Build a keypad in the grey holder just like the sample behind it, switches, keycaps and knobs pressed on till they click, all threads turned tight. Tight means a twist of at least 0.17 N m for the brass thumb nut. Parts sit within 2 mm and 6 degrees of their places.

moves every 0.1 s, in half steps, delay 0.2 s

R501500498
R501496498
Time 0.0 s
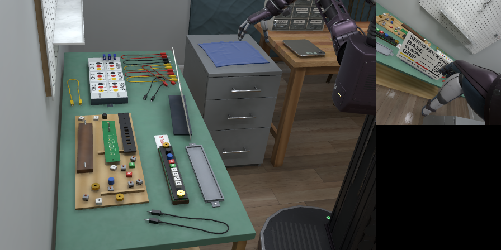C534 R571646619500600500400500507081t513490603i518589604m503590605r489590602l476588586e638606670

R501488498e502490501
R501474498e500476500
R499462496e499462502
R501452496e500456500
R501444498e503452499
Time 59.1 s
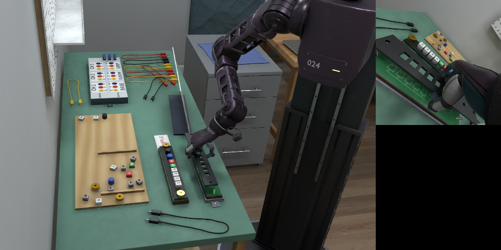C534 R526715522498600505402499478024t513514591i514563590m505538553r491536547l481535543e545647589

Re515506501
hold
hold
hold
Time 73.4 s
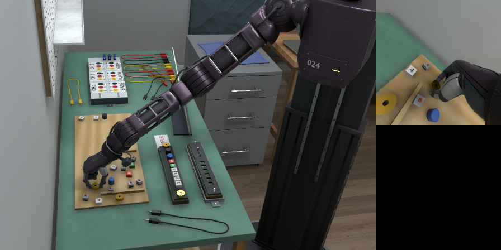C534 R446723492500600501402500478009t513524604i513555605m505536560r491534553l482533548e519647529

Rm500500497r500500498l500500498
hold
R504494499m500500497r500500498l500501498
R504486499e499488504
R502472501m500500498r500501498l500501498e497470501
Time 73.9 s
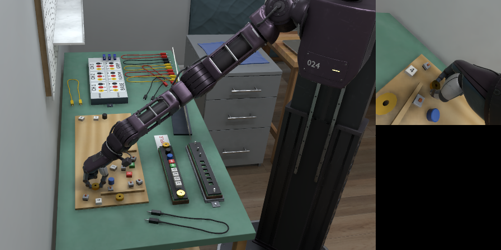C534 R446723492500600501402500478009t513524604i513555605m506536556r491534551l482533546e519647529

R502456501e499460504
R504446499e502462513
R504446501m500501499r500501499e502460513
R504450501e500458506
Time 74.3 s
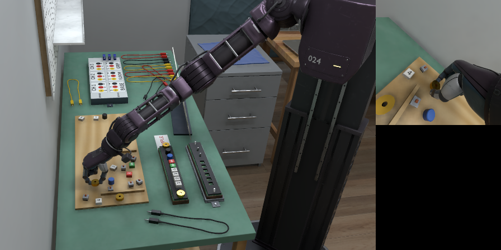C534 R445718492500600501402500478009t513524604i513555605m506536554r492534549l482535544e518643530

R502454501e500456500
R502460501e499456496
R503458499e499456496
R503458499e501456498
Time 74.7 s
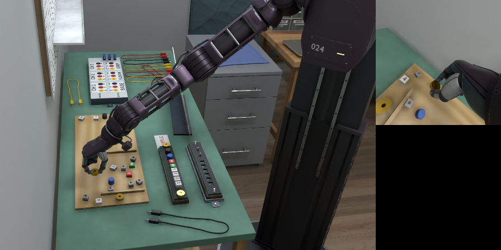C534 R446708492500600501402500478009t513524604i513555605m506537553r492535548l482535543e519635532

R503456499e500458500
R502458501e500458500
R502458501e500458500
R504458501e501460498
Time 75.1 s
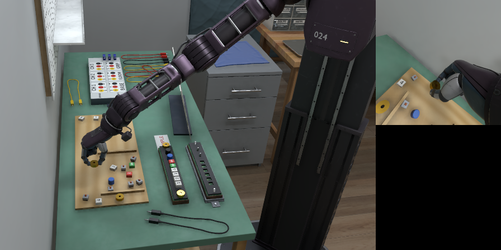C534 R446700492500600501402500478009t513524604i513555605m506537553r492535548l482535543e518626531

R504460501e501458496
R504466499e501454485
R503478499e499466485
Re499484491
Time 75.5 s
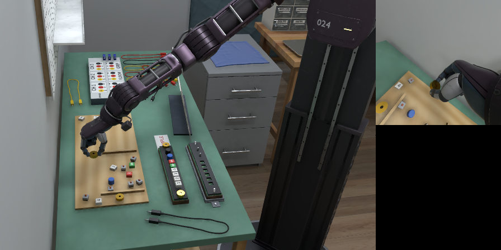C534 R446692492500600501402500478009t513524604i513555605m506537553r492535548l482535543e519618531

hold
R502498501
hold
hold
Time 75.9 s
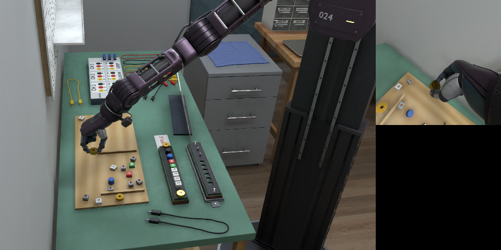C534 R446690492500600501402500478009t513524604i513555605m506537553r492535548l482535543e519614529

R522502516499498502500
R546508532499496502500
R576516557500490500500
R594518571500482500500
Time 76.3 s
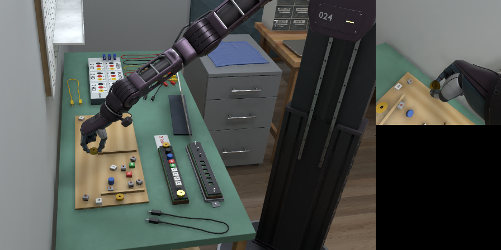C534 R447690492500600500402500478009t513524604i513555605m506537553r492535548l482535543e519615532

R606524579500476500500
R607524578498472499500
R605526577499470497500
R603526576501468498500
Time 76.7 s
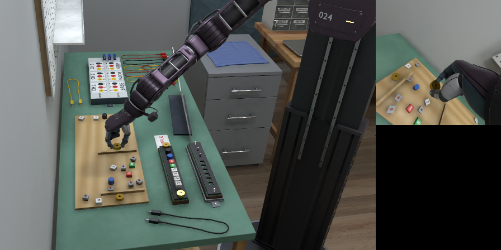C534 R463694506499600501405499467009t513524604i513555605m506537553r492535548l482535543e528621558

R603526576500466500500
R605526577500466500500
R603524576501468498500
R603526576501468498500
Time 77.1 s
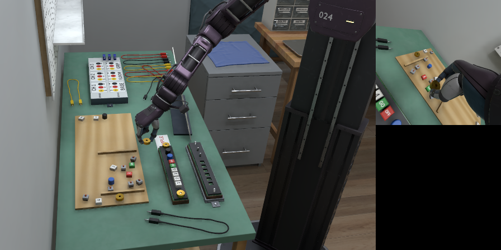C534 R484699522499600500415499447009t513524604i513555605m506537553r492535548l482535543e537617579

R604526574500472500500
R602526574500474500500
R590524566500480500500
R573524554501486498500
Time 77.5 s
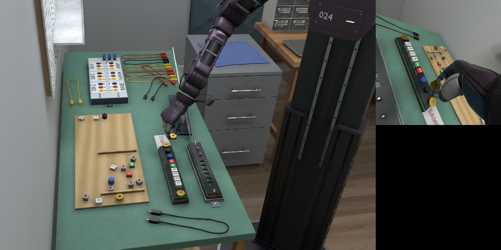C534 R505704539499600500429500430009t513524604i513555605m506537553r492535548l482535543e548612593

R548524533
R522522516
R508514503
R503506499500500500500
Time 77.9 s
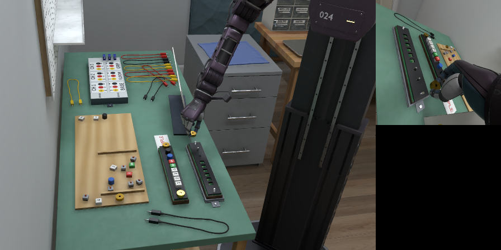C534 R520709550500600500437500423009t513524604i513555605m506537553r492535548l482535543e559611598

hold
hold
hold
hold
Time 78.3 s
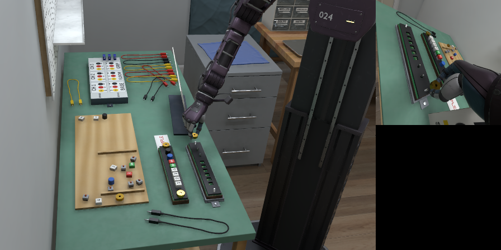C534 R521711551500600500437500423009t513524604i513555605m506537553r492535548l482535543e560612597

hold
hold
hold
R499500496
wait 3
R503506499
